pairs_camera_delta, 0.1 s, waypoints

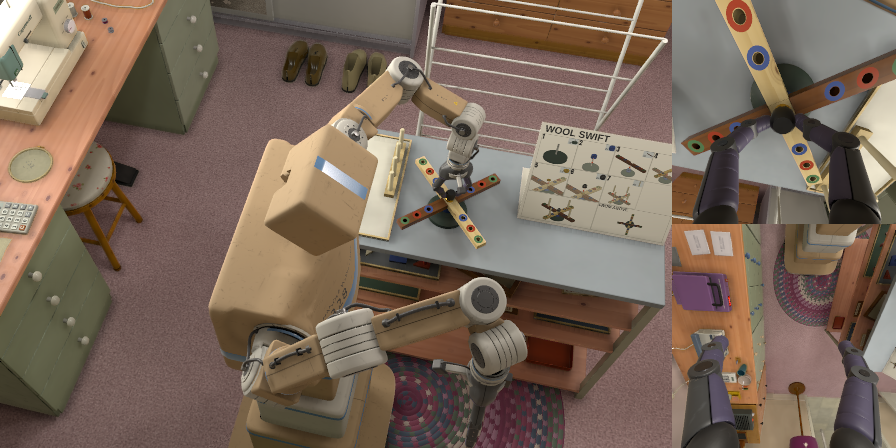R 247 311 1269, 3 54 84, 23 -82 52, 126, tips 0 -74 146, 0 74 147. L 329 -88 2063, 0 53 85, -99 11 -7, 23, tips 0 18 146, 0 -21 146. Base. Camera 1793, 0 -54 -84

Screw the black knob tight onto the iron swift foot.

R: position x=+0 y=+1 z=+0 rotation rx=+0.1 ry=+0.3 rz=-0.2 thumb thumb_x=+0 thumb_y=+0 thumb_z=+0 index index_x=+0 index_y=+0 index_z=+0 | L: position x=-1 y=+0 z=+0 rotation rx=+0.0 ry=+22.3 rz=+35.3 grip=-15 thumb thumb_x=+0 thumb_y=-11 thumb_z=-4 index index_x=+0 index_y=+18 index_z=-7 | base forward=+1 left=+0 turn_left=+0.0
